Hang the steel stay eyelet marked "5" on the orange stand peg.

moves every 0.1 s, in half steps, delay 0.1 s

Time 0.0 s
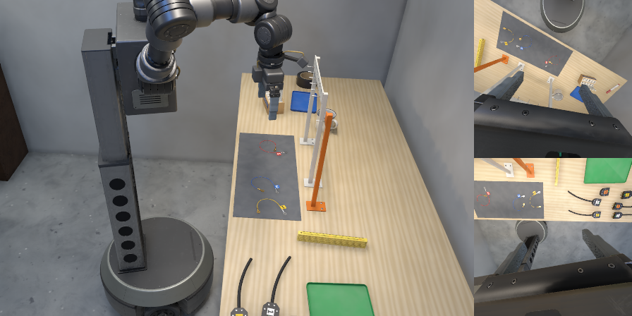C538 R519664517500600500519500402110e459591496 L521663633500600500481500598110e460582671

hold
B499500497
B495500488
B490500475
R495498497 B485501461
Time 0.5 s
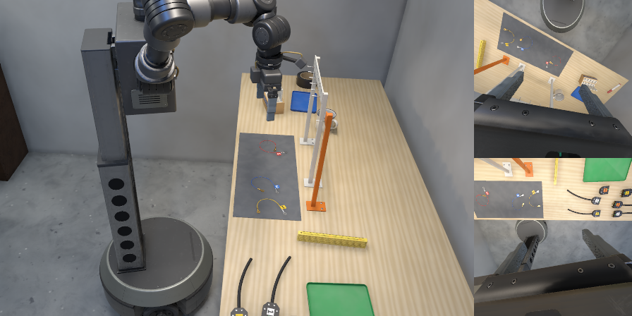C538 R515665513500600500516500401110e453591494 L520663630500600500484500599110e460582669

R489498493 L491496494 B481501450
B477501441
L495498497 B474502434
B471502425
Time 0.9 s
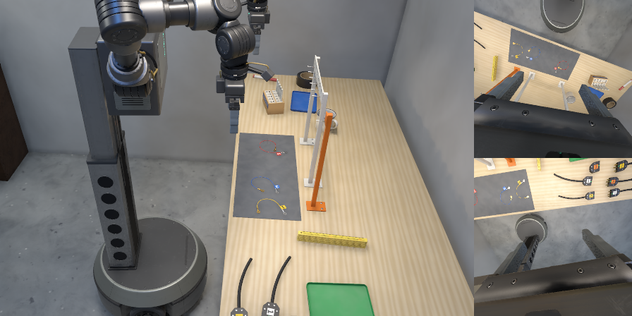C538 R482664493500600500496500400110e423591487 L510663606500600500504500600110e459582659

R498498501 B469502422
L498498501 B468502420
B468502419
B470502422
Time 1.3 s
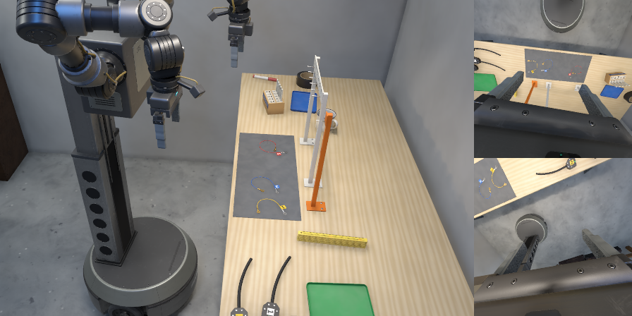C538 R438664478500600500473500404110e380592486 L491663582500600500526500596110e455582644

B471502427
B473502432
B476502440
B481501451
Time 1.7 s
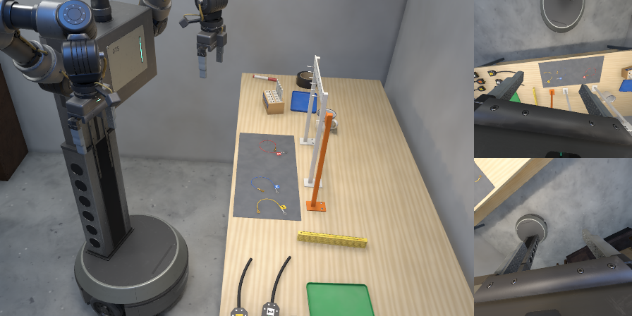C538 R404664474501600500457500410110e343592493 L474663567500600500543500590110e449582633

R505500503 B485501462
L506502501 B489501473
B494501485
R508500500 L508502502
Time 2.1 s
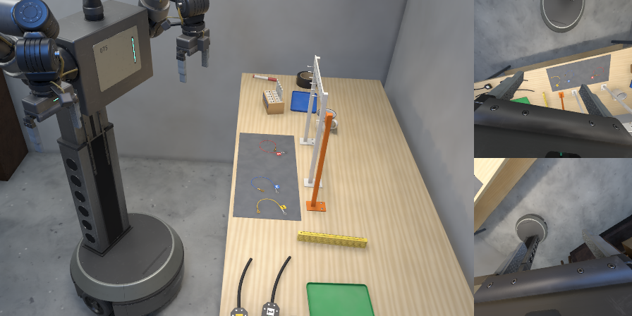C538 R388664474501600500450500414110e329592498 L465663561500600500550500587110e445582629

hold
hold
hold
L496498501
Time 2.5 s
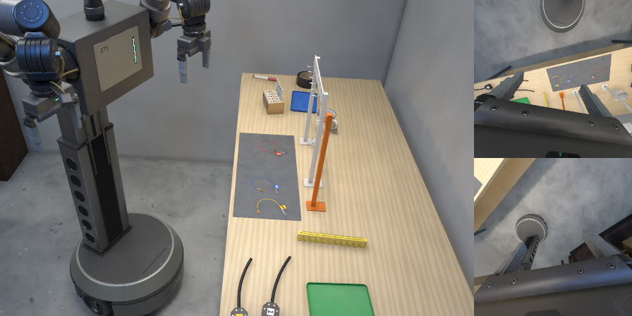C538 R389664474500600500450500413110e329591498 L467663561500600500550500587110e446582629

hold
hold
hold
hold
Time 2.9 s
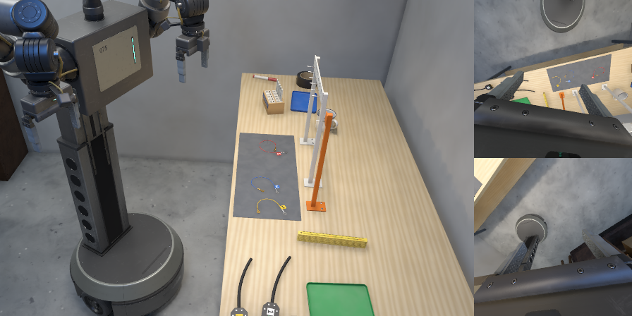C538 R389664474500600500450500414110e329591498 L466663561500600500550500587110e445582629

hold
L500500502500500500460 B500500500
L506508508500498500460
L517520516500496500460
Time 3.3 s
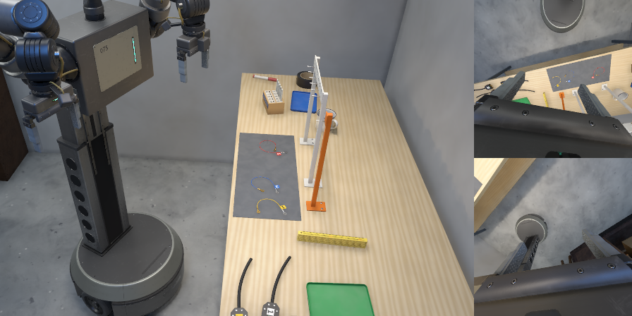C538 R389664474500600500450500414110e329591498 L466663561500600500550500587090e446582630

L537540534500484500461
L554558548500468500500
L564572557500448500500e575522529
L569576562500432500500e600536535
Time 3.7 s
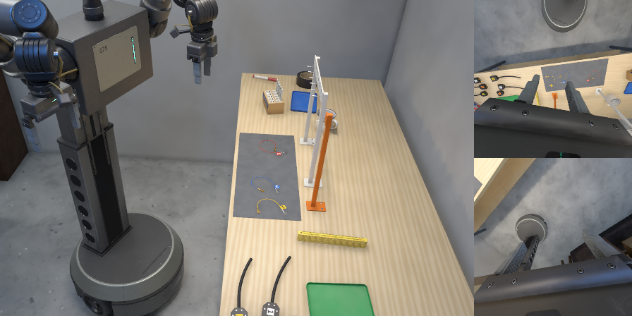C538 R389664474500600500450500414110e329591498 L475673569500600500532500595051e455584633

L569578564500424500500e612550540
L570580565500420500500e615562545
L571582563500420500500e612574546
L571582563500420500500e598572545
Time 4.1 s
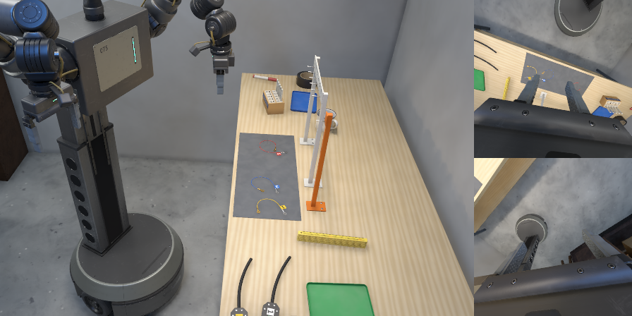C538 R389664474500600500450500414110e329592498 L489689581500600500480500598051e477595642

L570584565500420498500e587574546
L570584565500420498500e579576546
L569584562500420500500e573580547
L569584562500422500500e568586550
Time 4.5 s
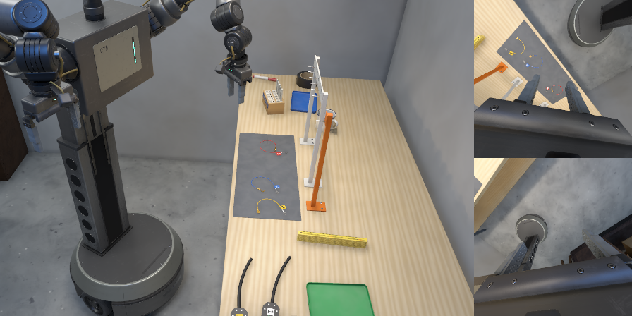C538 R389664474500600500450500414110e329591498 L504707595499600500427500569051e494610651

L569584560500422500500e558584547
L569586560500420498500
L568586558500420498500e543582544
L564586557500422498500e539590543
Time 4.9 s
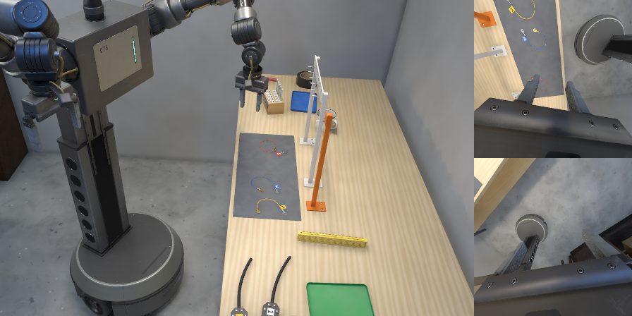C538 R389664474500600500450500414110e329591498 L516722605500600500404500528051e504626660

L563586555500422500500
L563586555500420500500
L562584550500420500500
L560584550500420498500
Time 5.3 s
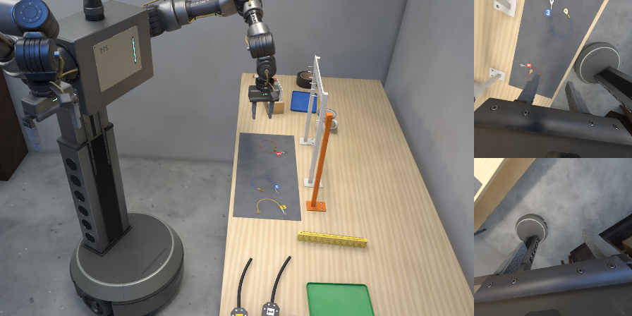C538 R389664474500600500450500414110e329591498 L530741617499600500405499469051e509642667

L557582545500422498500
L555582545500422498500
L550580539500422498500
L549578537500422498500
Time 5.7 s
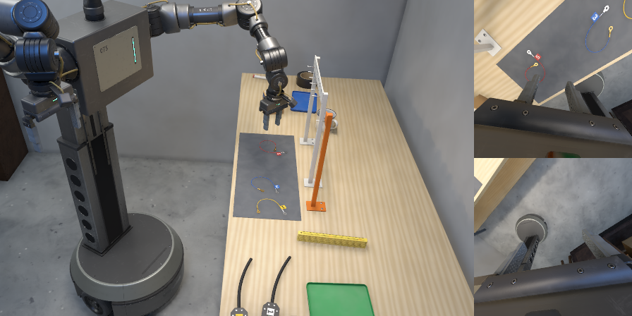C538 R389664474500600500450500414110e329591498 L540757625499600501434500425051e511656670

L546578532499420498500
L542576529499422498500
L537576526500424500500
L534574521500426500500
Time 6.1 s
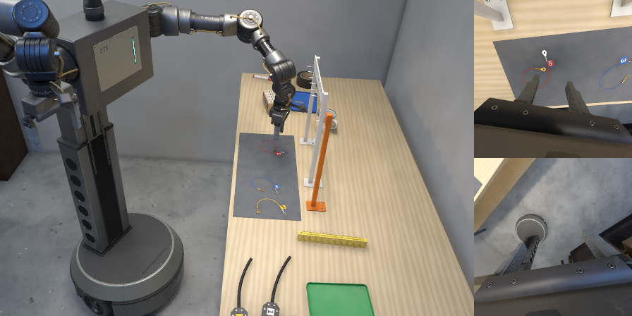C538 R389664474500600500450500414110e329591498 L548770630500600500475500403051e511670669

L531574516500442498500
L528572511500460498500
L519558507500480498500
L512538501
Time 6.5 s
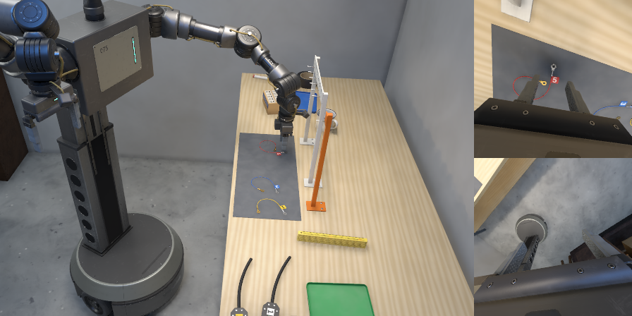C538 R389664474500600500450500414110e329592498 L553784633499600500506500400051e510682662

L506516501
hold
hold
hold
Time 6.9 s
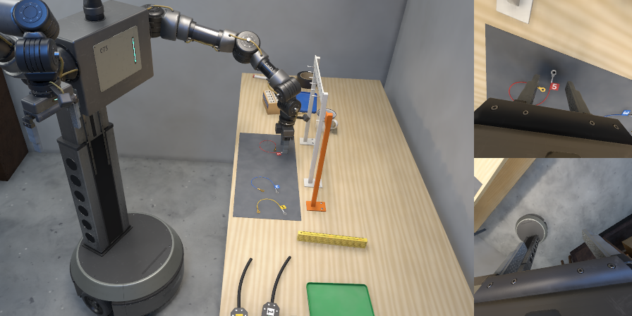C538 R389664474500600500450500414110e329591498 L554786633500600500506500400051e509684661

L500500498
hold
hold
L500502500500500500496
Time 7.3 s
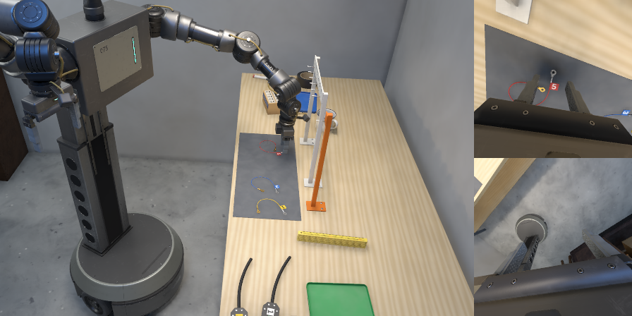C538 R389664474500600500450500414110e329591498 L554786633500600500506500400051e509684661

L501506502
L503510503
L503510503500498500496
L504510501
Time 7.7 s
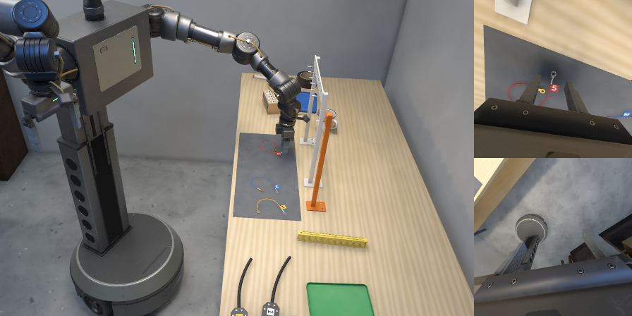C538 R389664474500600500450500414110e329591498 L554787633500600500506500400044e509685660

L504510501500498500496
L502512500
L502510500498500500496
L504510501
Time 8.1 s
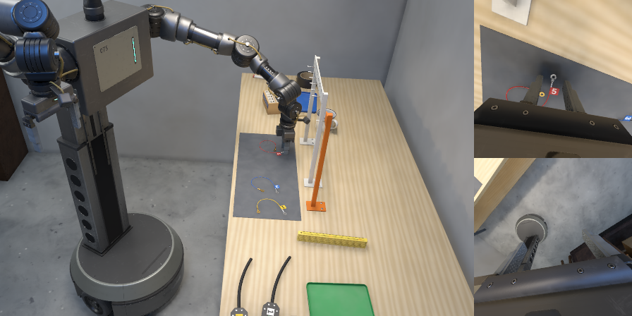C538 R389664474500600500450500414110e329591498 L555790633500600500507500400036e508687658

L504510501500500500496
L502512500
L500512500500500500496
L500510500
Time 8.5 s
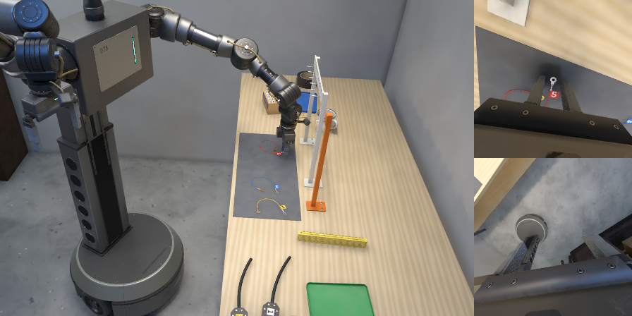C538 R389664474500600500450500414110e329591498 L555792633500600500507500400028e507689656

L500500500500500500496
hold
L502500500500500500497
hold
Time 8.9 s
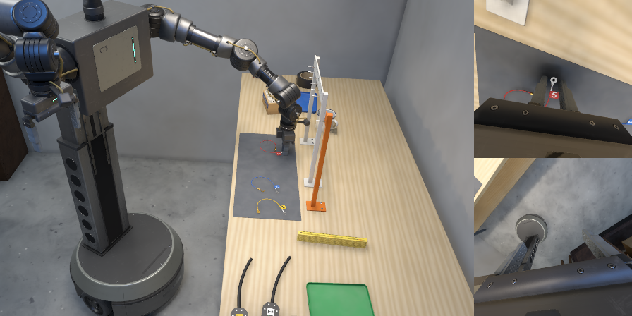C538 R389664474500600500450500414110e329592498 L555792633500600500507500400021e507689656

hold
L500500500
L500500500500500500496
hold
L500500500500500500496
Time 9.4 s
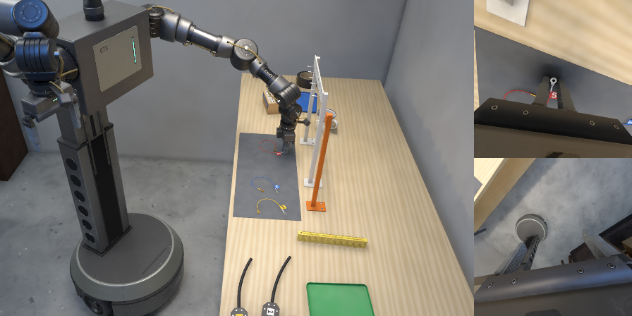C538 R389664474500600500450500414110e329591498 L555792633500600500507500400017e507689656

L500502500
L500502500500500500497
hold
L500502500500500500497
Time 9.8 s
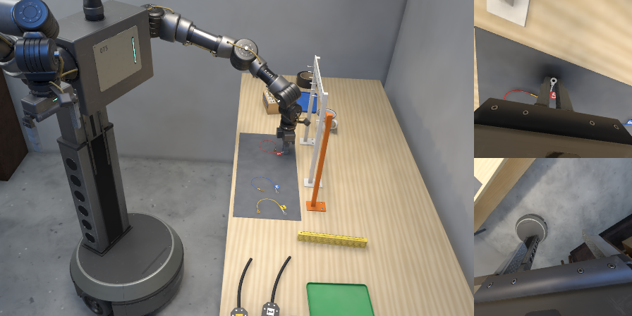C538 R389664474500600500450500414110e329591498 L555792633500600500507500400011e507690656

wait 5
L496492499
L490476500
L482450500
L471426501
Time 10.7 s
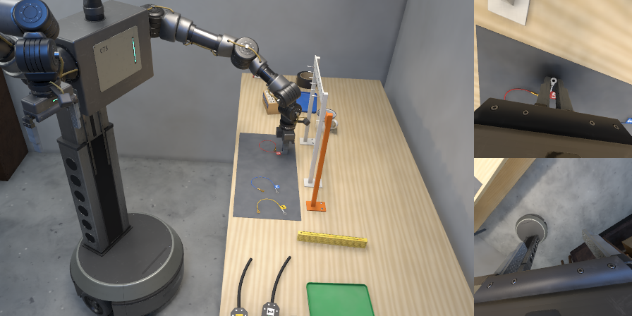C538 R389664474500600500450500414110e329591498 L554789633500600500507500400011e509685661

L458398502
L450376502
L446364501500502500500
L447360499499504496500
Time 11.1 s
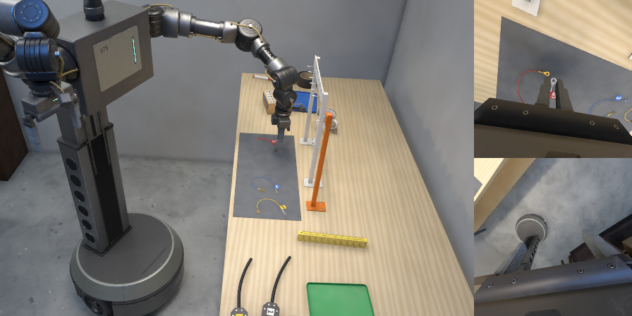C538 R389664474500600500450500414110e329591498 L546769633501600500507500400011e511669677

L450356496500504484500e492396558
L454358493501502471500e487396550
L463360476500502457500e485390519
L472364454501504445500e483382475
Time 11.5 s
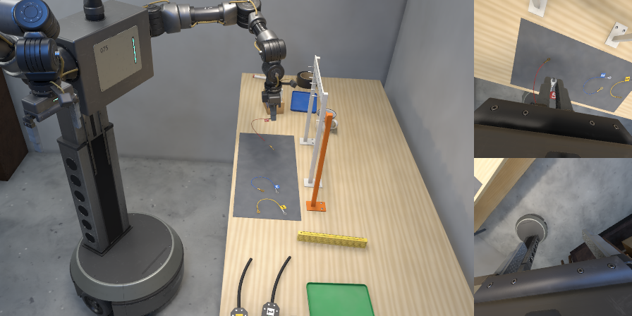C538 R389664474500600500450500414110e329591498 L537742632515599499505499400011e509650687

L484372422502504435500e482370407
L499388397503502431500e475376350
L514412376503502431500e462400303
L526430362503502431500e445430274
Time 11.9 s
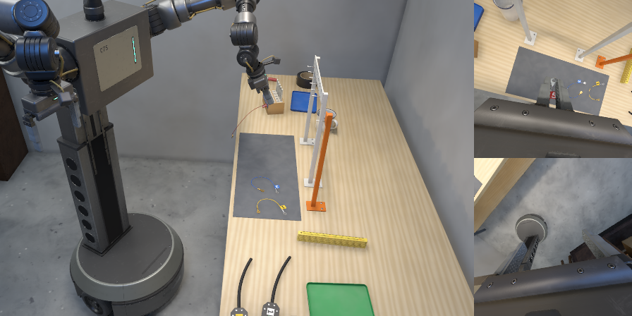C538 R389664474500600500450500414110e329591498 L535716614560580499501498400011e504627663

L534444356503502431500e427470261
L536452354503502431500e405504260
L534458354503502431500e399544283
L533456352503502431500e401578311
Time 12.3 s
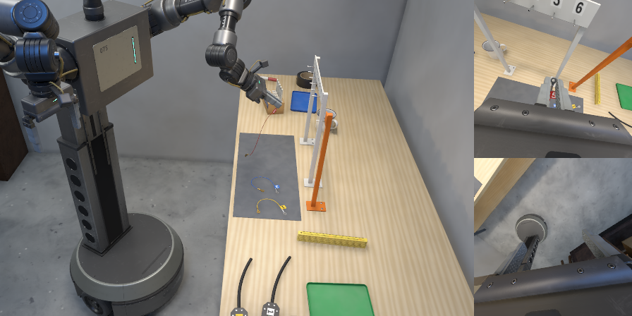C538 R389664474500600500450500414110e329591498 L541707590587550499500499400011e488625619

L529460359500500442500e416594356
L529466367501500455500e435592397
L533474391499500471500e465584440
L542482414500500482500e488570472
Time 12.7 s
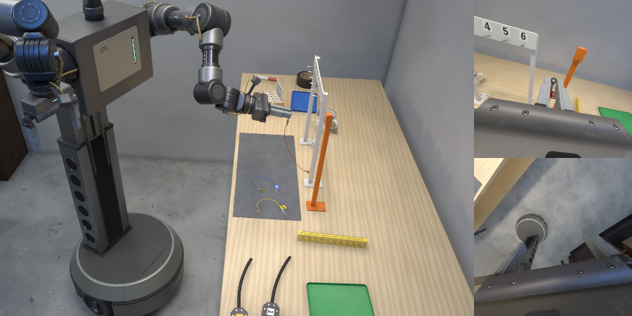C538 R389664474500600500450500414110e329591498 L547700562599516499499500400011e475642597

L550488447e510554494
L553494470e517538504
L544500488e519522513
L530502497500502500500e517512513
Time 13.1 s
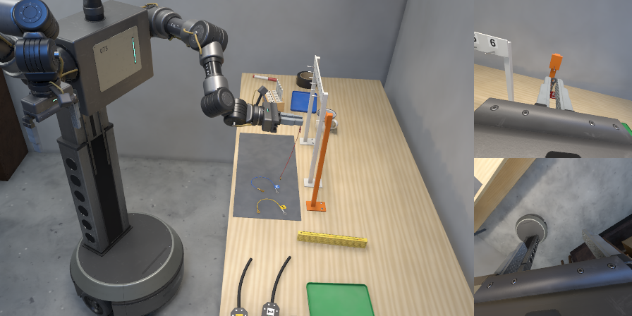C538 R389664474500600500450500414110e329592498 L556697551599511499499500400011e476650596

L516502502e514506510
Le509502506
hold
hold
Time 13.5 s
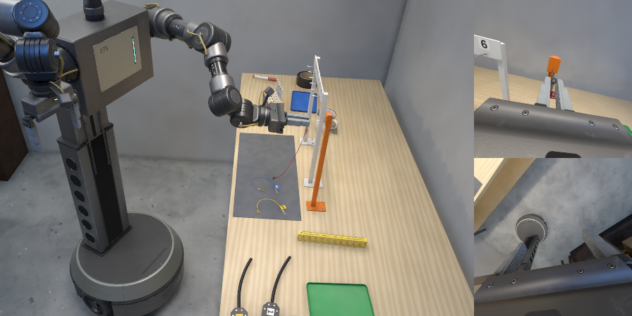C538 R389664474500600500450500414110e329592498 L558697551599510498498500400011e478651597

hold
hold
hold
hold
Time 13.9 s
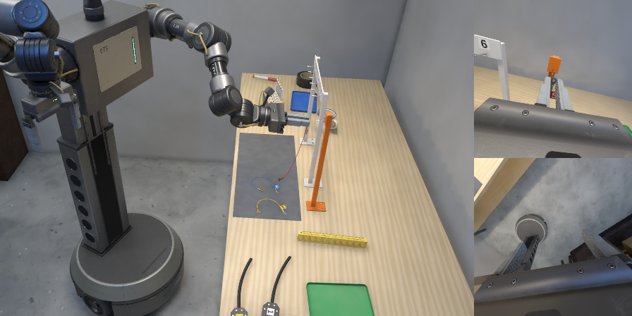C538 R389664474500600500450500414110e329592498 L558697551599511498498500400011e478651598

hold
hold
hold
hold
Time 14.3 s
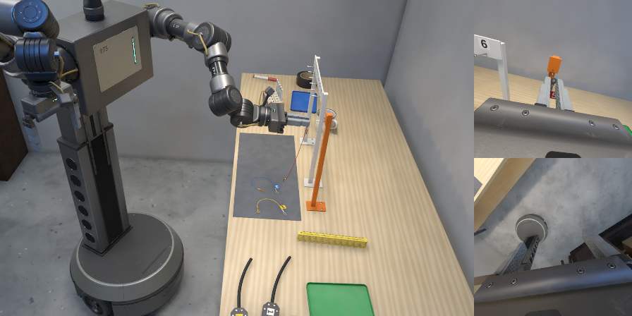C538 R389664474500600500450500414110e329592498 L558697551599511498498500400011e478651598

hold
hold
hold
hold
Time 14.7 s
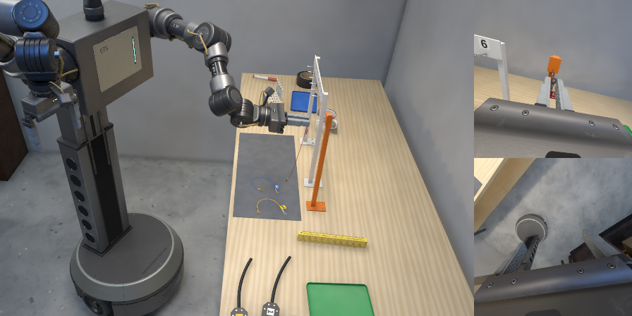C538 R389664474500600500450500414110e329592498 L558697551599511498498500400011e478651598

hold
hold
hold
hold
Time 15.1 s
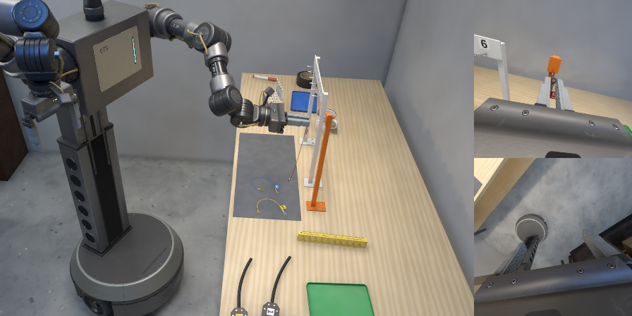C538 R389664474500600500450500414110e329592498 L558697551599511498498500400011e478651598

hold
hold
hold
hold
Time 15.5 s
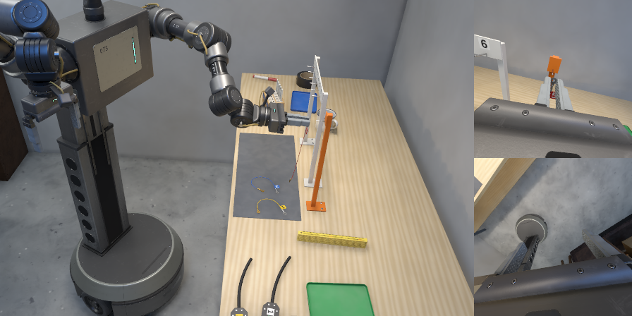C538 R389664474500600500450500414110e329592498 L558697551599511498498500400011e478651598

hold
hold
hold
hold
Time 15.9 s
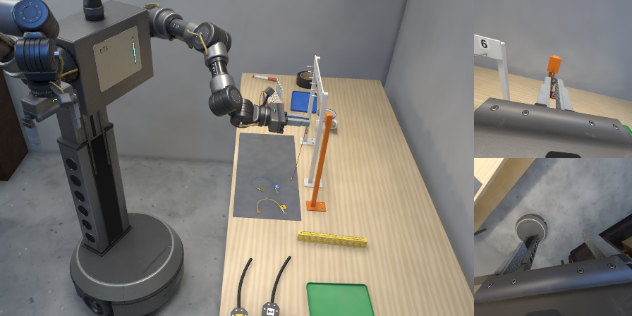C538 R389664474500600500450500414110e329592498 L558697551599511498498500400011e478651598

L502500500
L506500501
L509500504e513506507
L511500505e514506510
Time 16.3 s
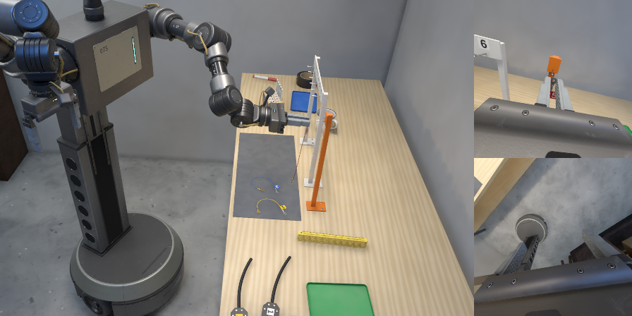C538 R389664474500600500450500414110e329592498 L559697551599511498498500400011e479651598

L511500505e516508510
L512500503e511506507
L512500503e512506509
L510498500e512506509
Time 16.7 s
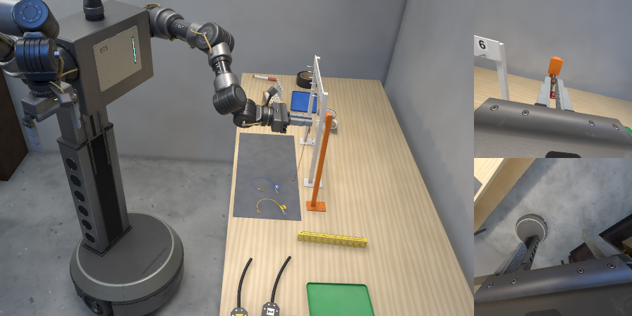C538 R389664474500600500450500414110e329592498 L561698552599511499499500400011e481653600

L512498501e511506507
L512500501e509506506
L512502501e510508509
L510502500e513510507
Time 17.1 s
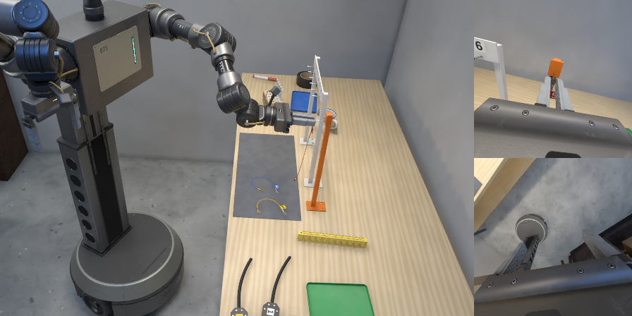C538 R389664474500600500450500414110e329592498 L564698552599511499499500400011e483654602

L510502500e509508504
L510500500e507506504
L510500500e509506504
L511500499e510508509
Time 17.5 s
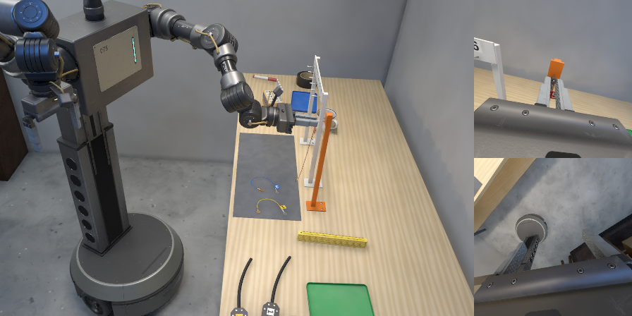C538 R389664474500600500450500414110e329592498 L566698552599511499499500400011e484655603

L512500501e509506506
L512502501e506506508
L512502501e511508507
L510500500e510508509
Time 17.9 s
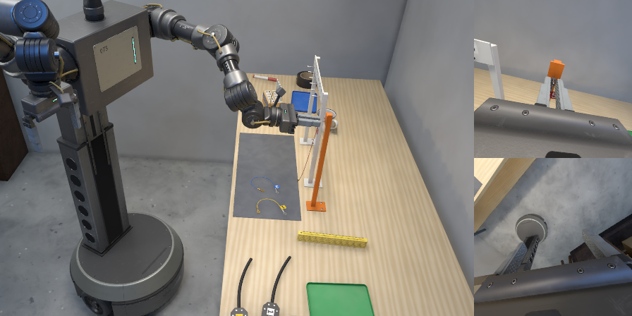C538 R389664474500600500450500414110e329591498 L568698552599511499499500400011e486657604

L508500500e509506506
hold
hold
L500500500
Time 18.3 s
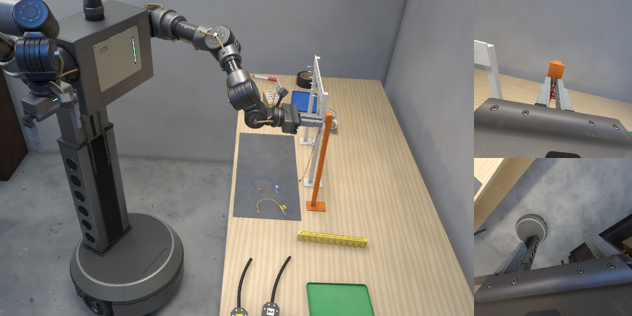C538 R389664474500600500450500414110e329591498 L569698552599511499499500400011e487657605

hold
hold
hold
hold
